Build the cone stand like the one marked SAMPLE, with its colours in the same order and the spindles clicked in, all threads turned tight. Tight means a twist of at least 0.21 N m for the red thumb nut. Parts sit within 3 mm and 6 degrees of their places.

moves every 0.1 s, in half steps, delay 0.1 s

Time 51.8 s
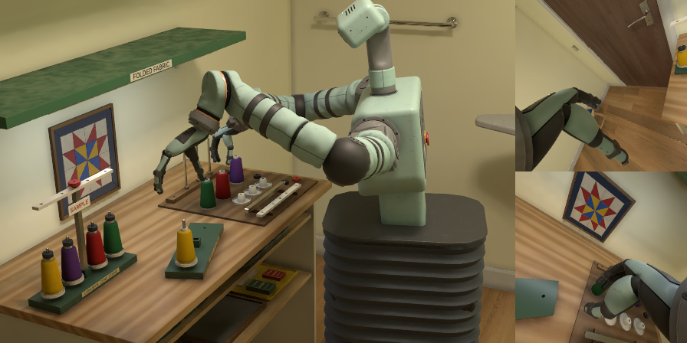C521 R467691782493599485428505569036t513515605i518564605m503564606e525668833 L459645614500600500582500557081t513510603i518411604m503410605e541629596

R534498602505510497500e564494554
R538498600505512497500e568492549
R542500598505510497500e571494546
R543504596505510497500e576494543
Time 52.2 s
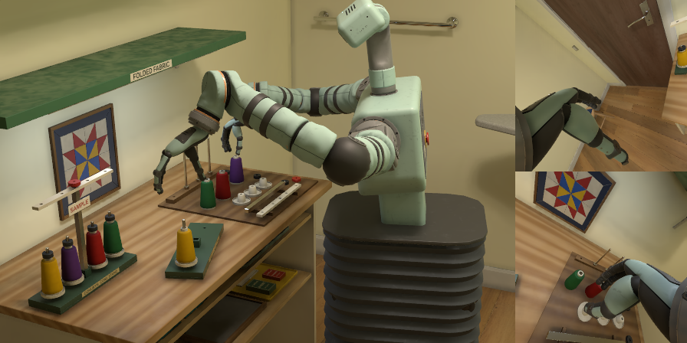C521 R473691804495599489433504574036t513515605i518564605m503564606e539667846 L459645614500600500582500557081t513510603i518411604m503410605e541628596

R547512594505510497500e580494538
R551520590505510497500e583496531
R553530584505510497500e582498525
R555538578505510497500e585500519
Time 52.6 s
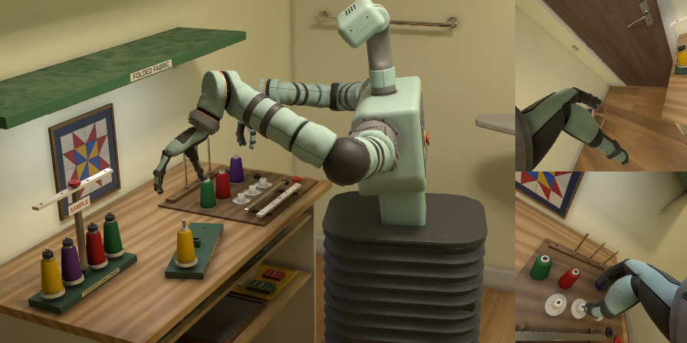C521 R484694825497600493439503579036t513515605i518564605m503564606e558666855 L459645614500600500582500557081t513510603i518411604m503410605e541629596

R558548572505508497500
R559554568504508498500
R560560566504508498500
R561560564504508498500
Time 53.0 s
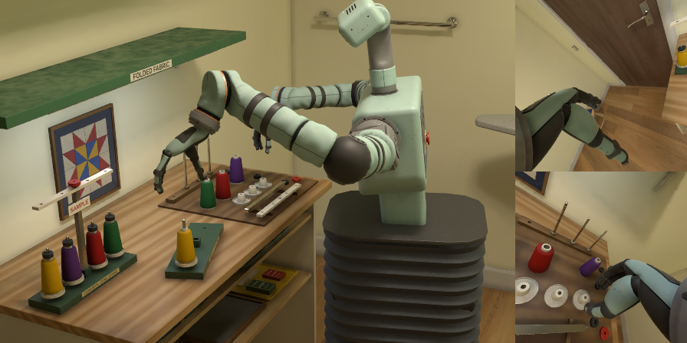C521 R496705841498600496444502583036t513515605i518564605m503564606e577665858 L459644614500600500582500557081t513510603i518411604m503410605e541628596

R559558560504508498500
R555558557505508497500
R543556545504506498500
R522548523501504498500
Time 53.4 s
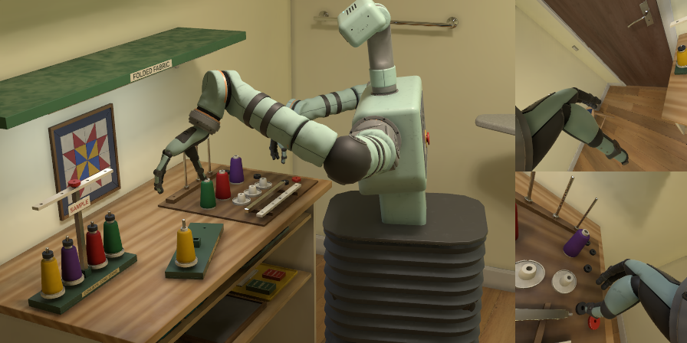C521 R508718855500600499449501586036t513515605i518564605m503564606e591664858 L459644614500600500582500557081t513510603i518411604m503410605e541628596

R509534508
hold
hold
hold
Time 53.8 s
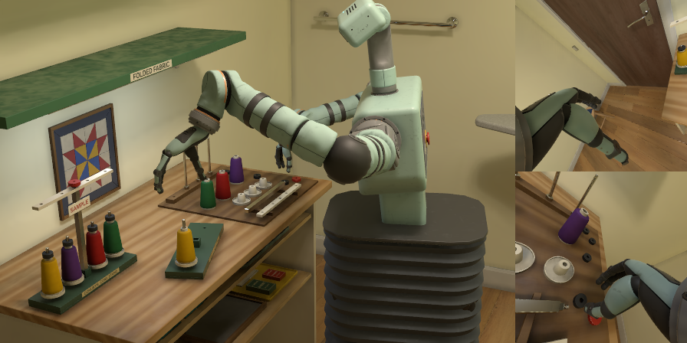C521 R511726858500600499451501587036t513515605i518564605m503564606e594667857 L459645614500600500582500557081t513510603i518411604m503410605e541628596

R503498500
hold
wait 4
R501498498
hold
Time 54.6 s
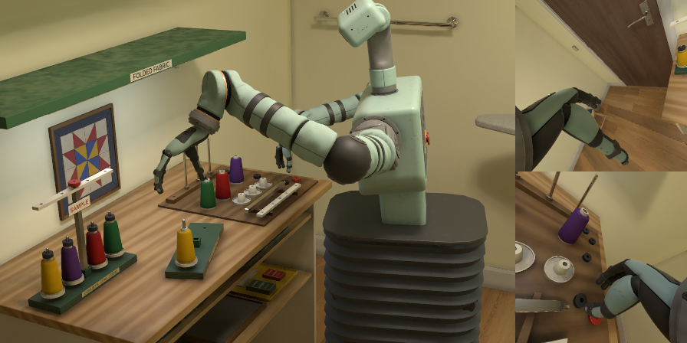C521 R511726858500600500451501587036t513515605i518564605m503564606e594667857 L459644614500600500582500557081t513510603i518411604m503410605e541628596

R501496498
hold
hold
R503528500
R503558500t500502500i500497500m500497500
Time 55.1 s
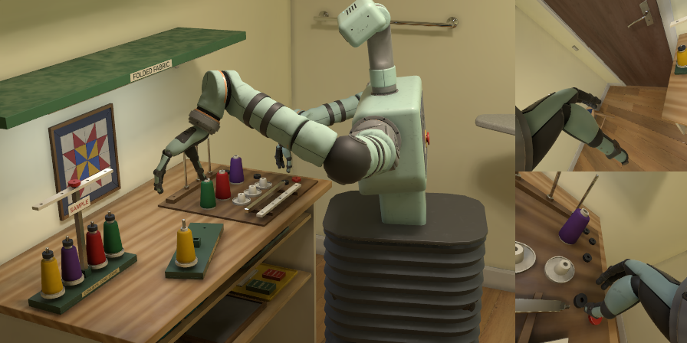C521 R511727858500600500451500587036t513515605i518564605m503564606e594667857 L459644614500600500582500557081t513510603i518411604m503410605e541628596

R503556500t500505500i500495500m500494500
R503538500i500495500
R503520500t500505500i500495500m500494500
Rt500504500i500495500m500494500
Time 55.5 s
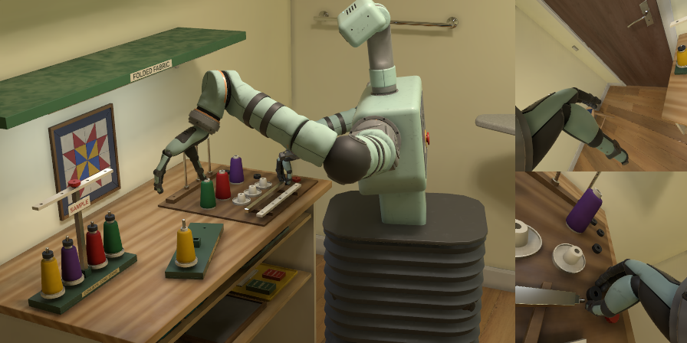C521 R511738858500600500451501587027t513519605i518559605m503559605e594675854 L459644614500600500582500557081t513510603i518411604m503410605e541628596

Rt500505500i500495500m500495500
Rt500505500i500494500m500494500
Rt500501500i500496500m500494500
Rt500503499i500497499m500499499
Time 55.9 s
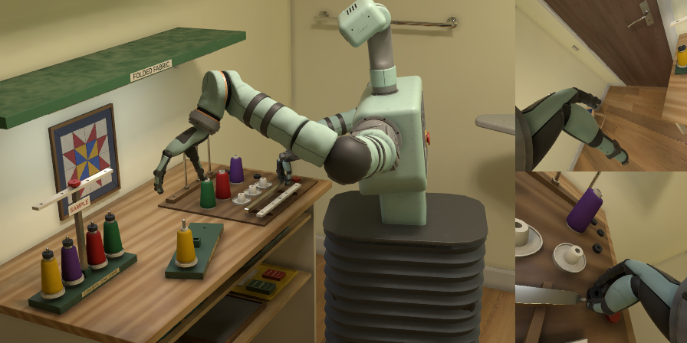C521 R511738858500600500451500587020t513522605i518555606m503553606e594676854 L459645613500600500582500557081t513510603i518411604m503410605e541628596

R501496498t500509498i500495498m501499499
R496470492500496500500t501514496i500493497m501498498
R488440483500494500500t501512497
R470428463500488500500t501509498i499494499
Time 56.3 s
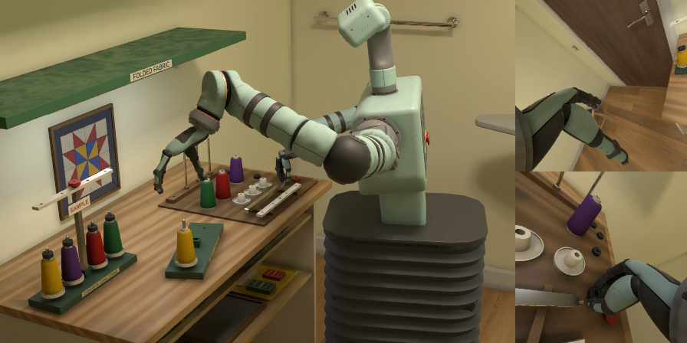C521 R510734857500600500449500586018t513523604i518554605m504553605e594674854 L459644614500600500582500557081t513510603i518411604m503410605e541628596

R453428444500480500500
R445430435500476500500
R443432434500476500500t501510498i500493498
R445432435500478500500t501511497i500492497m500496499
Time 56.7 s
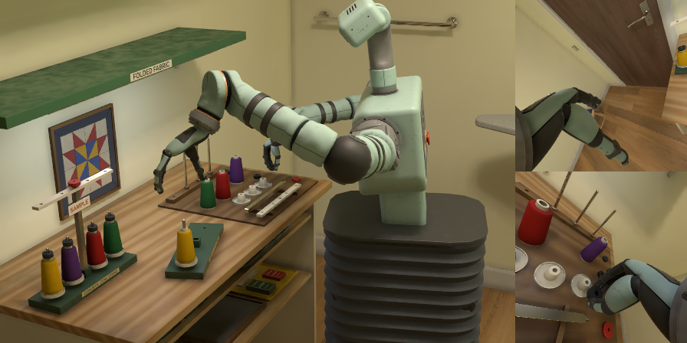C521 R500719844500600500437500578018t513523605i518555606m504553605e585672856 L459645614500600500582500557081t513510603i518411604m503410605e541628596

R446434436499478502500t501513496i500491497
R448438430499476502500
R449444423498476499500i499492498
R451452417498476499500
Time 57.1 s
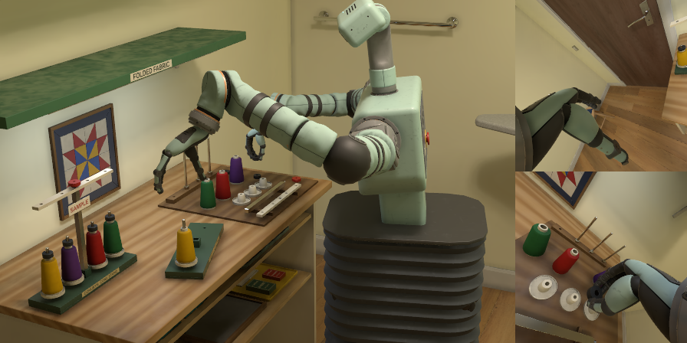C521 R487705829500600501424500565018t513523604i518554605m504553605e570672855 L459644614500600500582500557081t513510603i518411604m503410605e541628596

R453462411499476502500
R458474405499476502500
R465484400499476502500
R469492398499476502500e425524453
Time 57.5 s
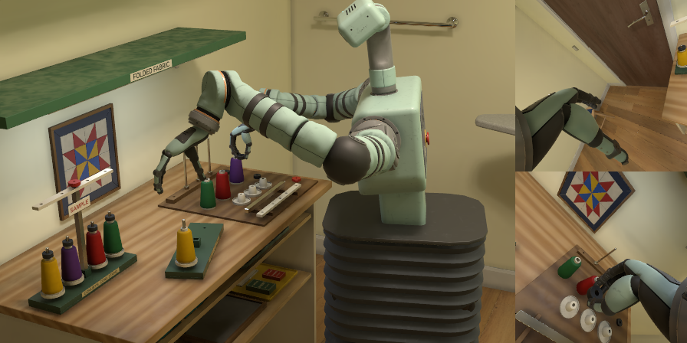C521 R477699809500600501414500551018t513524604i518555606m503553605e551674849 L459645614500600500582500557081t513510603i518411604m503410605e541628596

R472496398498476499500e429524445
R475498398498476499500
R476496396499476502500
R479496396499476502500t502512497
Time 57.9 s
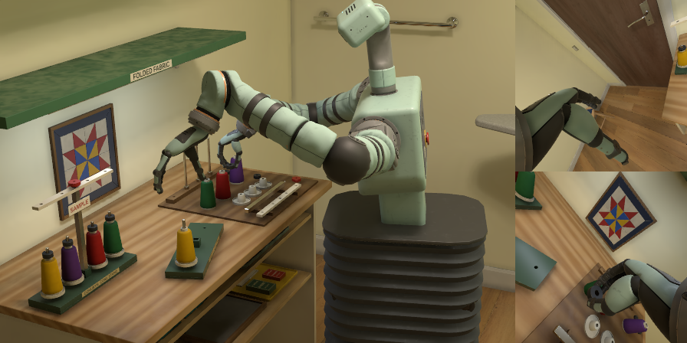C521 R471698786501600501406501534018t513524604i518555606m503553605e535677838 L459645614500600500582500557081t513510603i518411604m503410605e541628596

R479496396499476502500
R481498395499478502500
R484498395497478500500e454512427
R483498397497476500500
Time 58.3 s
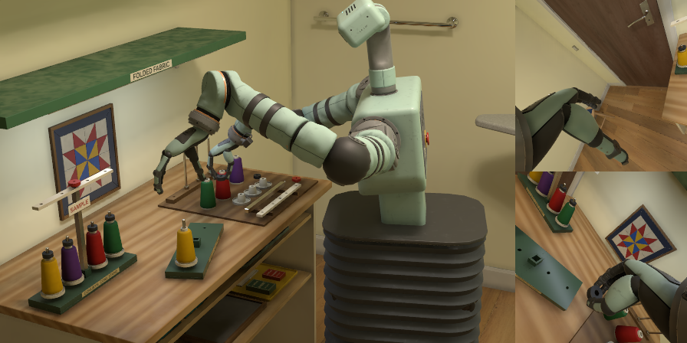C521 R466698763500600501401500517018t513523604i518555606m503553605e522679823 L459645613500600500582500557081t513510603i518411604m503410605e541628596

R482498398499476502500
R476496399499476502500
R473496399499476502500
R469496401499476502500
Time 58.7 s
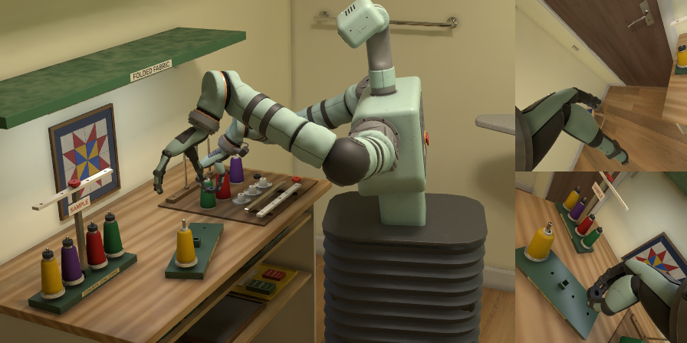C521 R460698739501600501400501499018t514523604i518555606m504553605e513679806 L459645613500600500582500557081t513510603i518411604m503410605e541629596

R464496402497476500500
R461498402497478500500
R461496405499478502500
R465496418497480503500
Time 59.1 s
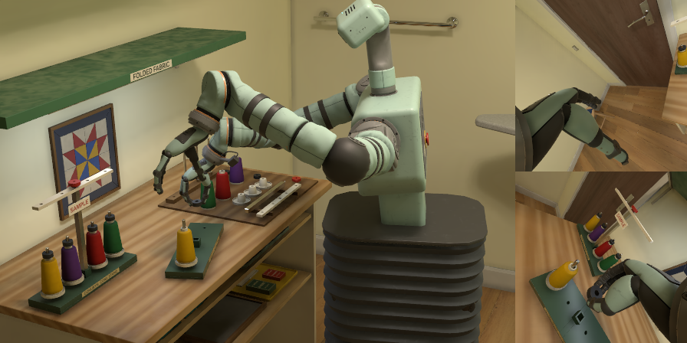C521 R452698717501600501402501482018t514523604i518555606m504553605e508674788 L459645613500600500582500557081t513510603i518411604m503410605e541629596

R473496435496484502500
R483496458496488502500
R489496478
R495496493499498502500t500509498
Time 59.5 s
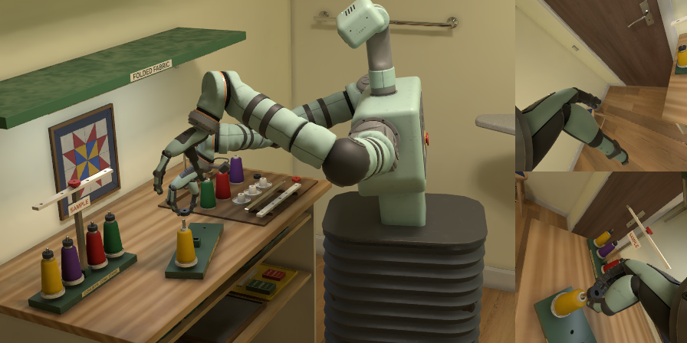C521 R447698704501600501404501471018t514523604i518555606m504553605e506669775 L459645613500600500582500557081t513510603i518411604m503410605e541629596

Rt500508498i500493498m500497498
Rm500497499
R503498503
Ri499494498m500498499
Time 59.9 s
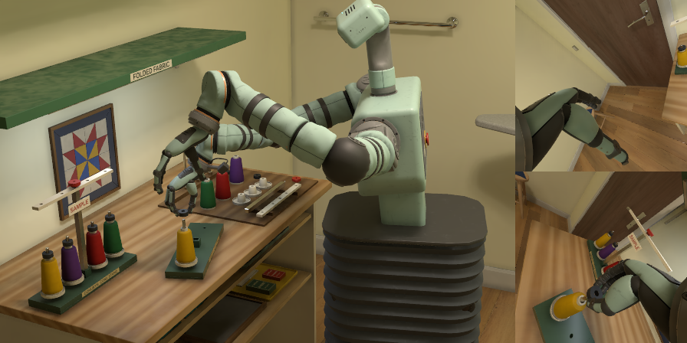C521 R446698703500600501405500470018t513523604i518554605m503552605e506668773 L459645613500600500582500557081t513510603i518411604m503410605e541629596

hold
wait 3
R503496503
hold
R503496503
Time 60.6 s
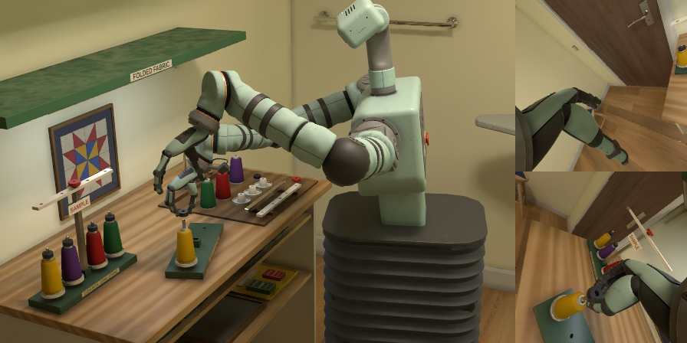C521 R446698703500600500405500470018t513523604i518555605m503553605e506668773 L459645613500600500582500557081t513510603i518411604m503410605e541629596

hold
R503496503
R503498503
R503506503
R504514501
R502512501
R500506503
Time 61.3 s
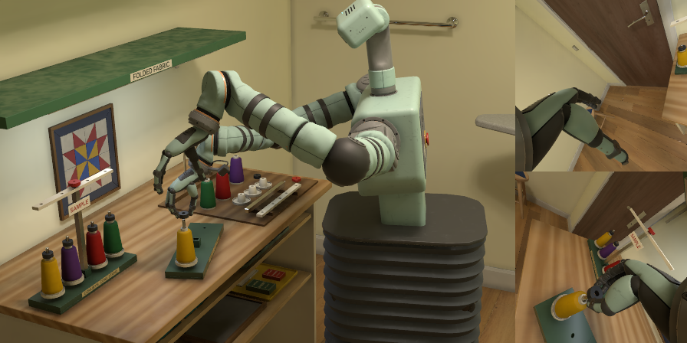C521 R446700703500600500405500470018t513523604i518555605m503553605e506669774 L459645613500600500582500557081t513510603i518411604m503410605e541629596

R500504503
R500504503
R503504503
hold
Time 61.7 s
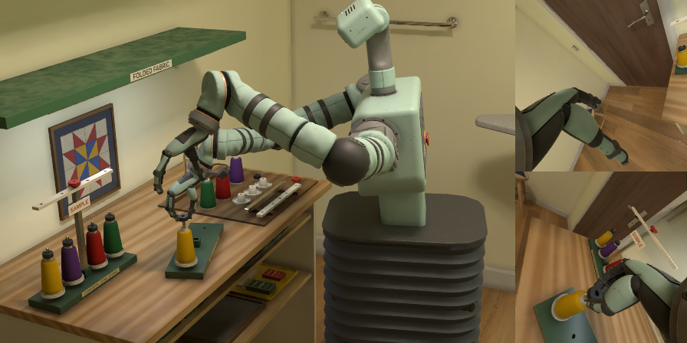C521 R446702703500600500405500470018t513523604i518554605m503553605e507670773 L459645613500600500582500557081t513510603i518411604m503410605e541629596

R503500503
hold
hold
hold
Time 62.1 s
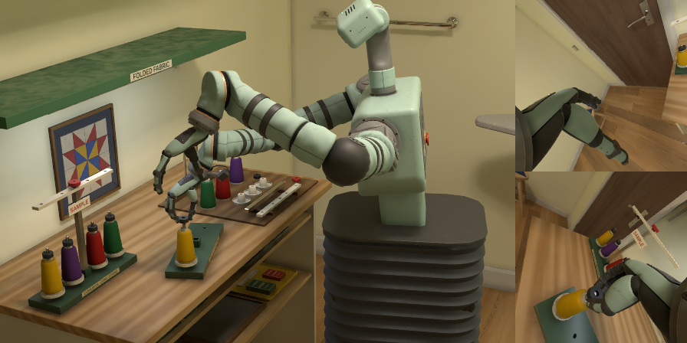C521 R446703703500600500405500470018t513523604i518554605m503553605e507670774 L459645613500600500582500557081t513510603i518411604m503410605e541629596

R502512501
R502526501t500507499i500495499m500498500
R503520503t500502500i500498500m500499500
R504506501t500499500i500501500m500501500
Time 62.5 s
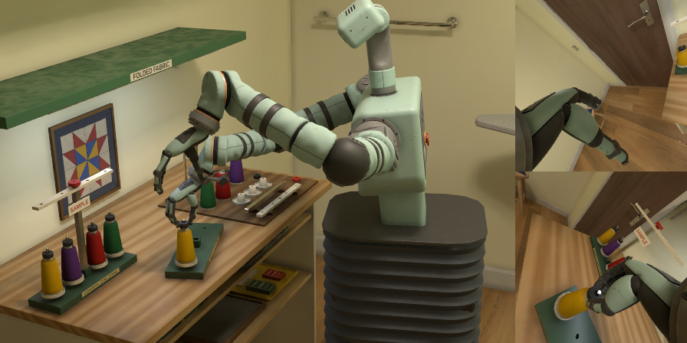C521 R446707703500600501405500470019t513522605i518555605m503553605e507672773 L459645613500600500582500557081t513510603i518411604m503410605e541629596

Ri500501500
Rt500498500i500502500m500502500
Rt500498500i500503500m500503500
Rt500495500i500506500m500508500
Rt500495500i500506500m500508500
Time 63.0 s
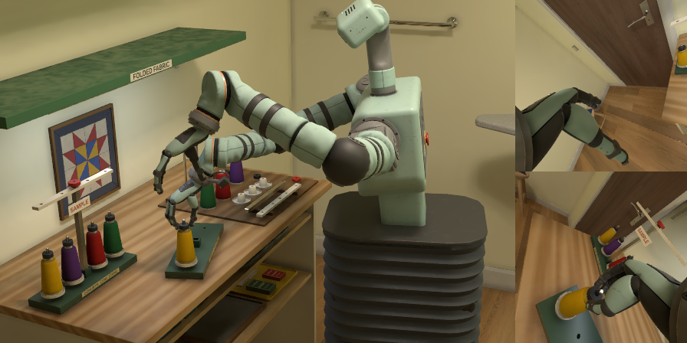C521 R446707703500600500405500470025t513520605i518558606m503556605e508672773 L459645613500600500582500557081t513510603i518411604m503410605e541629596

R503482503t500505500i500497500m500498500
R502452504t501519496i499487497m500491498
R500438523500504500500t500506500i500495500m500496500
R496450559500510500500t500504499i500497500m500499500
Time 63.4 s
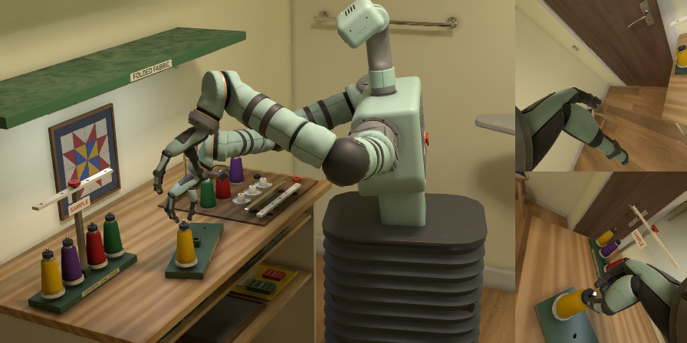C521 R446701704500600500404500471014t513527603i517553604m503554604e507671774 L459645613500600500582500557081t513510603i518411604m503410605e541629596

R493470589500516500500t502520492i500487496m501493498e496498563
R491486603500520500500t500501500i500498500m500499500
R490492608500520500500t502517493i499488495m500493498
R490496608500520500500t499488504i500506502m500502502
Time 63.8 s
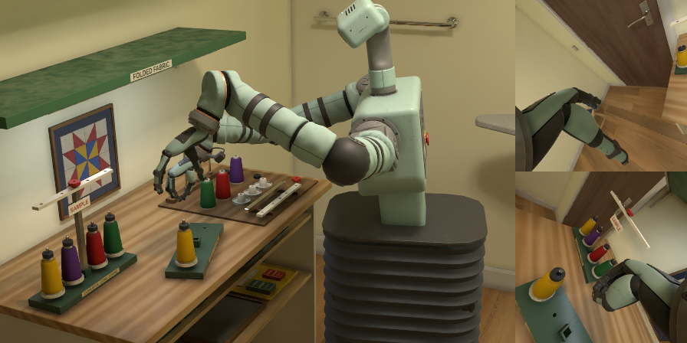C521 R444696723500600500402500483002t514536601i518548604m503552604e506670786 L459645614500600500582500557081t513510603i518411604m503410605e541628596

R492496606501520498500t499489503
R493496605501520498500
R492496606500520500500
R490496608500520500500
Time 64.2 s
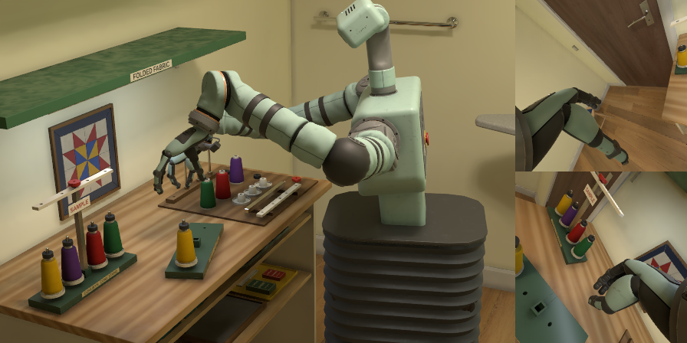C521 R441696746500600500400500498013t513527604i517552605m504553606e509673801 L459645613500600500582500557081t513510603i518411604m503410605e541629596

R490496605500520500500
R490496605500520500500
R490496605503520500500
R491496603503520500500
